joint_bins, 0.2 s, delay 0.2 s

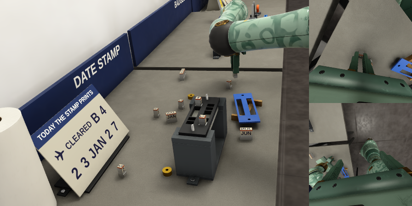R joints 140 40 -105 104 -94 120 -115, 388 -182 363, 0 -1 -100, -71 -71 1, 110. L joints 80 19 -81 76 112 -110 -28, 533 98 55, 0 0 -100, -88 48 0, 13. Torso joints 398. Base. Camera -256 892 535, 78 -42 -47, -54 -83 -14

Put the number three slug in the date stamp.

128 128 128 128 128 128 128 255 138 161 124 166 141 126 162 17 128 128 128 128
